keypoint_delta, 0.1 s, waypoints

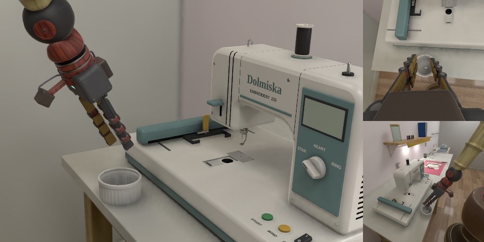R -118 334 886, 35 87 35, 61 7 -79, 35. Camera 472, 1 32 95, 100 -2 0

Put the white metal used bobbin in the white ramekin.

R499494501496500506507500491
